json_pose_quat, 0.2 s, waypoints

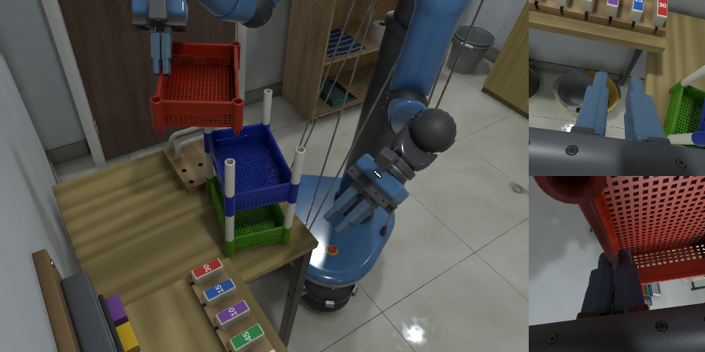R 634 104 1158, 25 59 -77, -92 38 -1, 6. L 442 462 1013, 76 7 -64, 9 -100 0, 21. Base. Camera 790 786 1582, -35 -60 -72, -89 45 6
{"right": {"position": [0.634, 0.104, 1.158], "rotation": [0.286, -0.524, 0.781, 0.185], "gripper": 0.006}, "left": {"position": [0.442, 0.462, 1.013], "rotation": [0.019, -0.906, -0.042, -0.422], "gripper": 0.021}, "base": [0.000, 0.000, 0.000]}

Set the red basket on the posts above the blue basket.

{"right": {"position": [0.599, 0.143, 1.160], "rotation": [0.275, -0.566, 0.750, 0.206], "gripper": 0.000}, "left": {"position": [0.442, 0.462, 1.014]}}
